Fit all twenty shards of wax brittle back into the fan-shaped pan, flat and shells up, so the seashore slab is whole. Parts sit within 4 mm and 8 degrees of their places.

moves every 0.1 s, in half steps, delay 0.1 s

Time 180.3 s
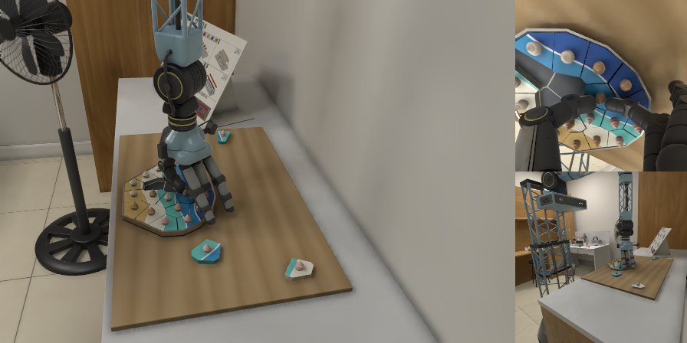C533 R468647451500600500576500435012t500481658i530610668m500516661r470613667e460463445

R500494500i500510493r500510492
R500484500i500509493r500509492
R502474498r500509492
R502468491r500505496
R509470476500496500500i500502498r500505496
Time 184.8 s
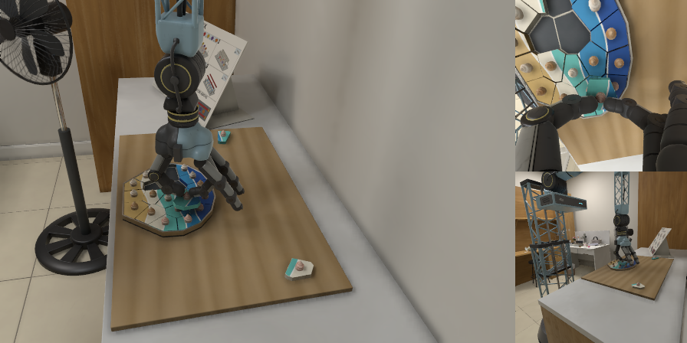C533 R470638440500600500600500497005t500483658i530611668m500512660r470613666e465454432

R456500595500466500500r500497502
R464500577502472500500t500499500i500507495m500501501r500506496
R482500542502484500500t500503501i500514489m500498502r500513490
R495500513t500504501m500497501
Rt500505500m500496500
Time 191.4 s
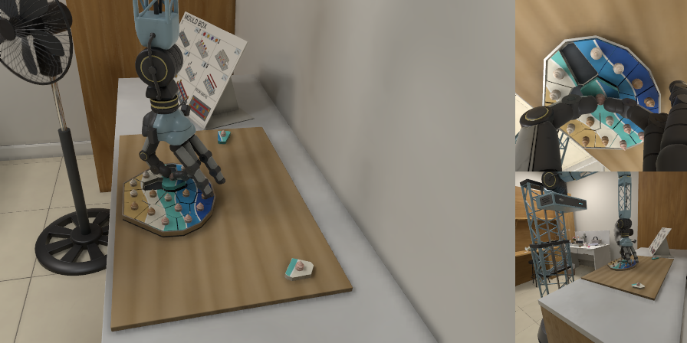C533 R459644462504600498593496463008t500482658i530612667m500514660r470611668e449460457

R502510498
R504510497
R504510497
R504508497
hold
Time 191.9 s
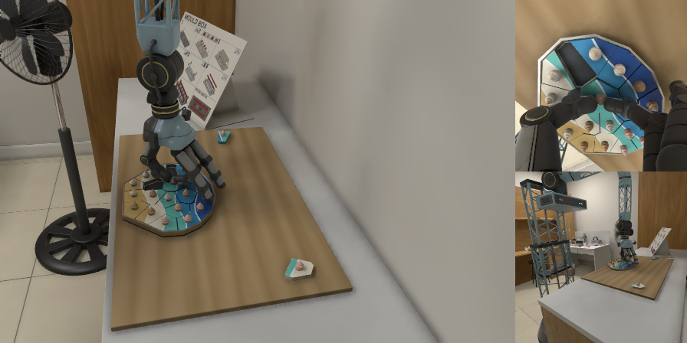C533 R459647462504600498593496463008t500482658i530612667m500514660r470611668e450463457

hold
Ri500499501
Rt500501500i500499500m500499500
Rt500499500i500500499m500501500
Ri500501499
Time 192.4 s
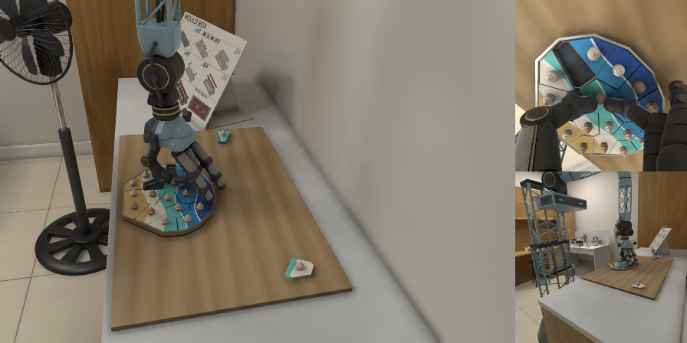C533 R460647462504600498593496463008t500482658i530610668m500514660r470611668e450463457

R500498500
R500492500t500497500i500504498m500503500r500504497
R500482500i500508494m500504500r500509494
R502472498i500509493r500511492
R507468493i500508493r500509493
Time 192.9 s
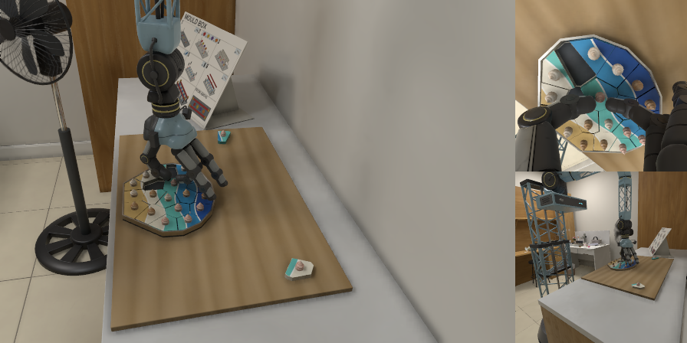C533 R460645462504600498593496463014t500480658i530617664m500517660r470617663e450462457

R520472480500504502500i500506495
R540478463500508502500m500501500r500503497
R560488445500512502500r500502498
R578496429500514502500r500502498
R590498421500514502500r500504497
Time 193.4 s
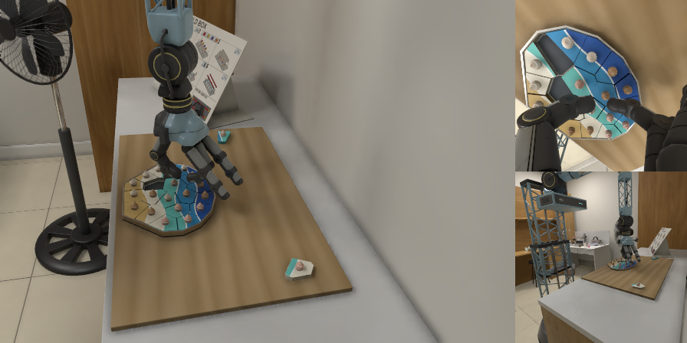C533 R469639453503600498590496457016t500479657i530624657m500519660r470622660e453456451

R592500418500516502500
R592500418502516500500r500502498
R590500419502516500500
R593500416500516500500e530514457
R592500418500516502500e526522466
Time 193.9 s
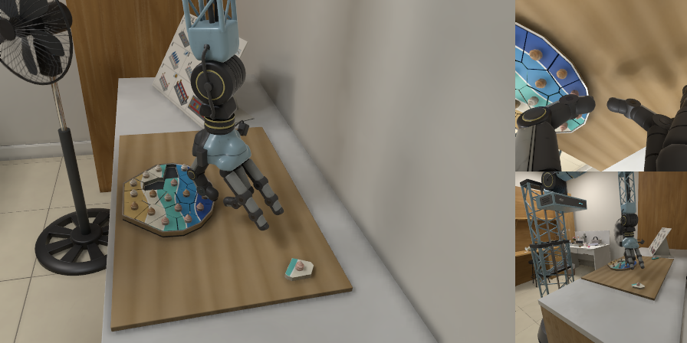C533 R493639433502600499584498445017t500479658i530624657m500519660r470625657e465458435

R592500420500516502500
R592500418500516500500
R593500416500516500500
R592500418502516500500
R585502426502516500500
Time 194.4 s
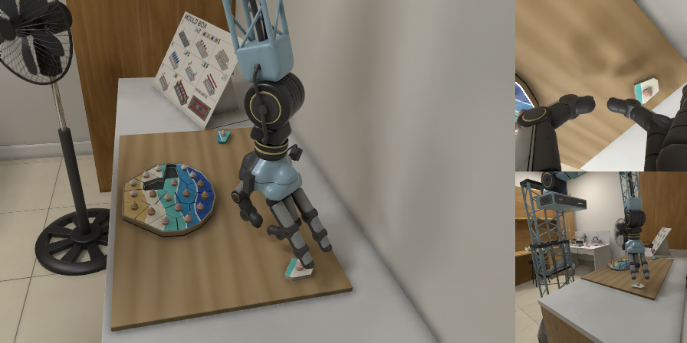C533 R516639412500600499575500434017t500479658i530624657m500519660r470625657e471464426

R572504434500514500500
R556506452500510498500
R536508468500506498500
R521506483
R509502492
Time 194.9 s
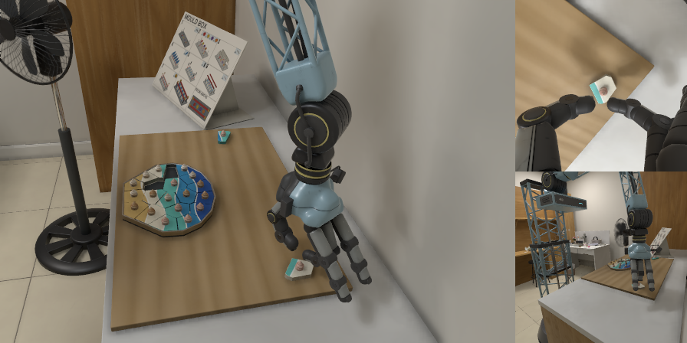C533 R531641399499600500569501427017t500479658i530624657m500519660r470625657e476472417

hold
hold
R498502500
R498510500
R498518498
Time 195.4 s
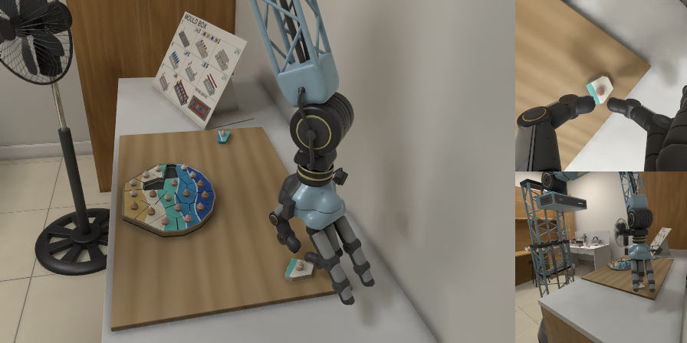C533 R532641399500600500569500427017t500479658i530624657m500519660r470625657e477472416

R498526498
R498528498t500502500m500499500
R498526500t500505500m500495500
R500518500
Rt500504500m500495500
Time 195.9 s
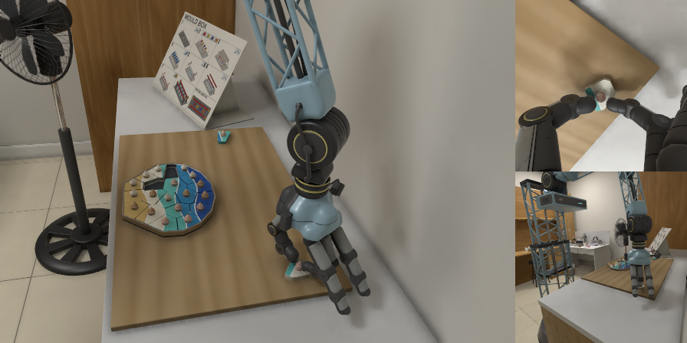C533 R531647399500600500569500427012t500482658i530624657m500517660r470625657e478478416

R500502500t500503500m500495500
Rt500499500m500499500
Rt500500499i500497503m500497498r500496503
Ri500493506r500493506
Rt500502499i500493506m500497498r500493506
Rm500497499r500493506
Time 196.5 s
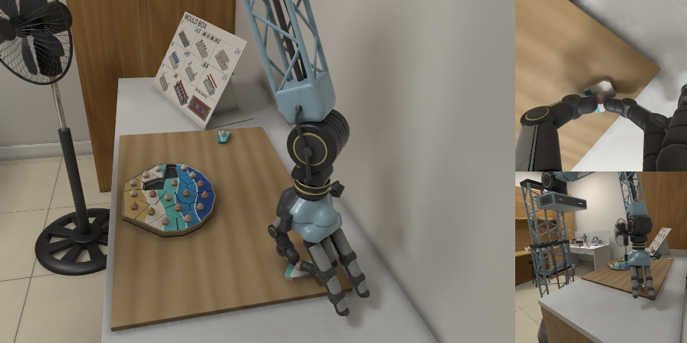C533 R532648399500600500569500427008t500482658i530622659m500514660r470621660e478479416

R500496498i500495504r500493505
R500488498r500496503
R500476500
R498468502500498500500r500497502
R489464508500488500500
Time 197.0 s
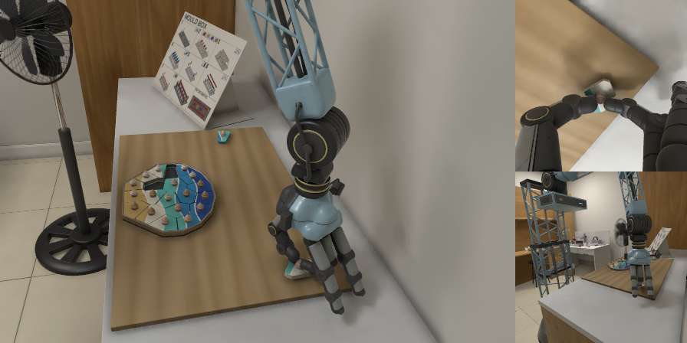C533 R531646398500600500569500427008t500483658i530614666m500514660r470614666e478476415

R477466517500472502500e490460510
R463472530500454500500e489456508
R447482541498436500500e490456502
R433490552498418500500e493456493
R424496558500408502500e493462493
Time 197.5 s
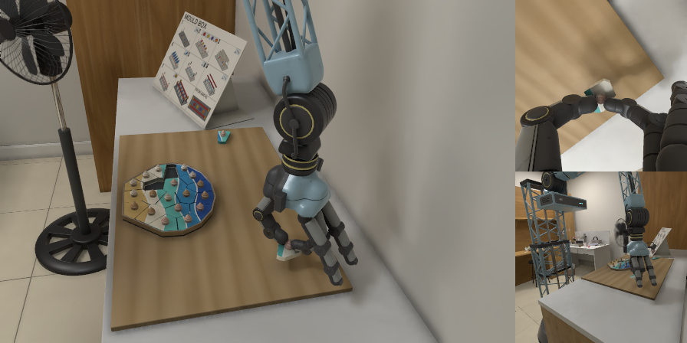C533 R524639404500600500587500451008t500483658i530614666m500514660r470611668e475466416

R420498561500402502500e493470497
R419500563500402502500
R419500563500400502500
R419500563500402502500
R419498563500402502500
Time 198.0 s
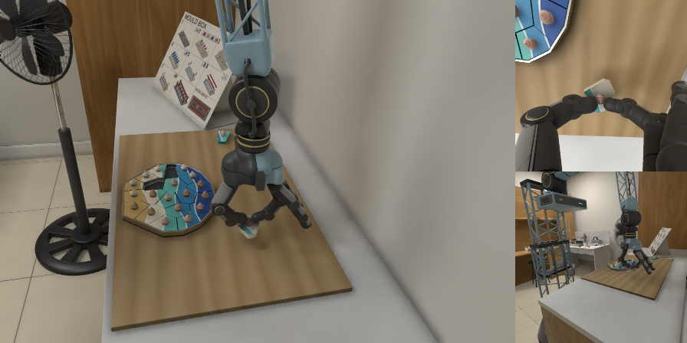C533 R504638419500600500594500534008t500483658i530614666m500514660r470611668e474458416

R419500563500402502500
R419500563500402500500
R419500563500402500500
R419500561500402500500
R419500561500402502500
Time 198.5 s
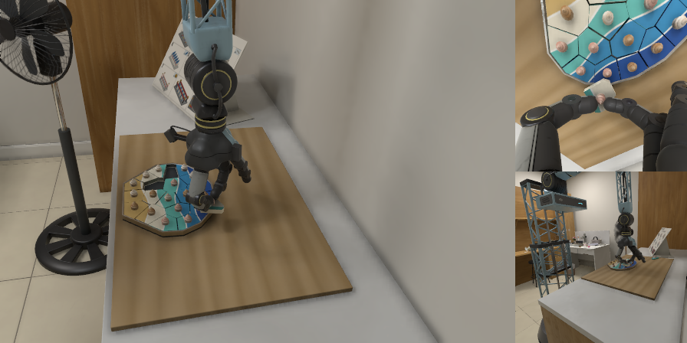C533 R483638435500600500533500594008t500483658i530614666m500514660r470611668e468455426

R419500561500402502500
R419498563500402500500
R417498562500402500500
R420500561500404500500
R429500551500414502500
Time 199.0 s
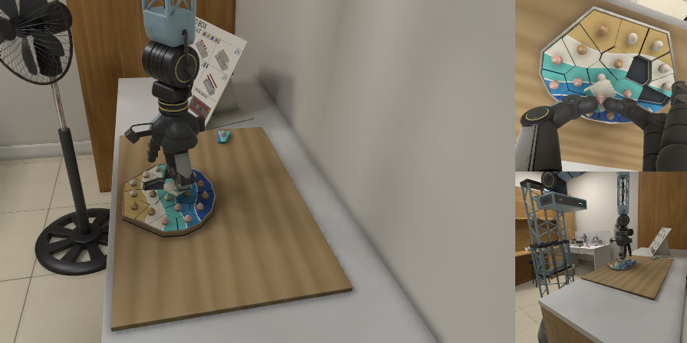C533 R463638450500600500448499585008t500483658i530614666m500514660r470611668e457454445

R442500544500428500500
R458502533500448500500
R468506523500464500500
R482514512500480500500
R493520504500490500500
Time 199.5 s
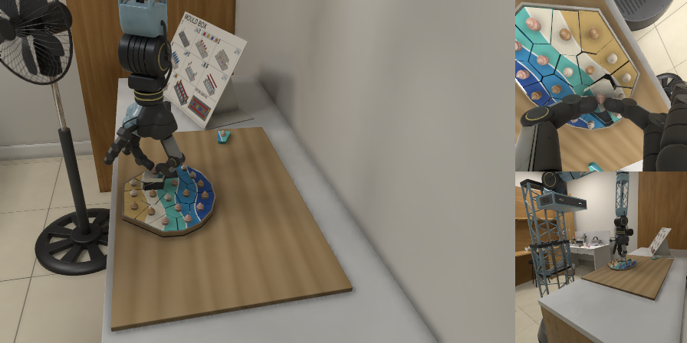C533 R449639460499600500409499542008t500483658i530614666m500514660r470611668e445454459

R498522502
R500520500
R500514500
hold
hold
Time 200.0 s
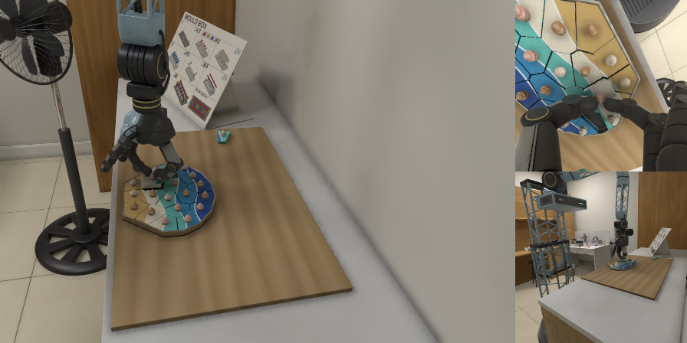C533 R448644461499600500408499538008t500483658i530614666m500514660r470611668e444459462

hold
R502500498
R504502499500498500500
R504504499
R502506500
R500508498
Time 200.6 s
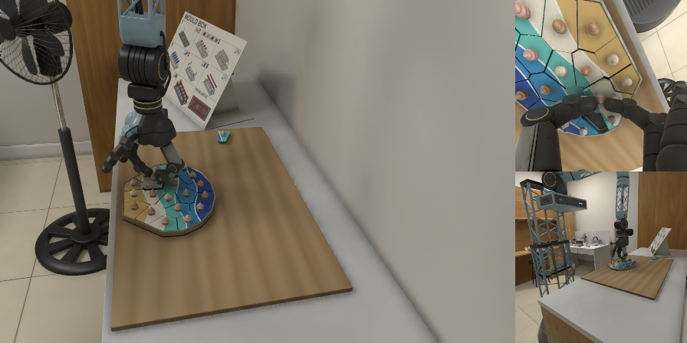C533 R448644461499600500407499537008t500483658i530614666m500514660r470611668e444460462

R498510498
R498510498
R500510500
R500508500
hold
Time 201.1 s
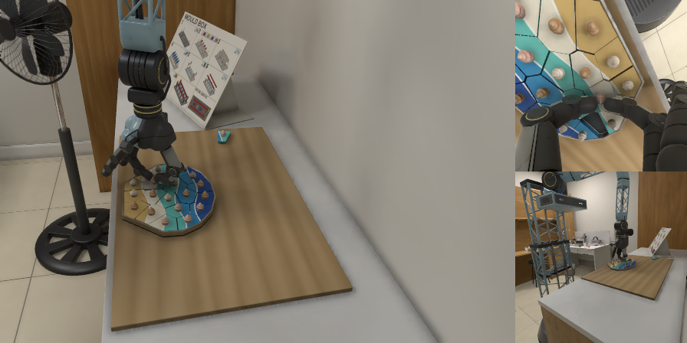C533 R448646461499600500407499537008t500483658i530614666m500514660r470611668e444462462

hold
hold
Rt500501499m500498499
Rt500501500m500499500
Rt500499500m500501500
